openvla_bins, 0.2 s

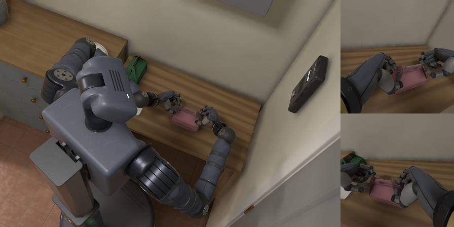R 126 12 1568, -72 6 70, 41 -78 48, 8, tips 18 31 106, 18 63 108, 6 44 75, -10 40 66, -21 39 59. L 38 -24 1579, 58 61 54, -38 79 -48, 7, tips 18 -31 107, 18 -63 108, 6 -43 74, -10 -40 66, -21 -39 60. Base. Camera 1448, 10 -49 -87

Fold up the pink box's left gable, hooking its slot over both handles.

128 128 128 128 128 128 21 128 128 128 128 128 128 128 128 128 128 128 128 128 128 128 132 129 128 128 128 128 20 128 128 128 127 128 128 128 128 128 128 128 128 128 128 128 128 128 128
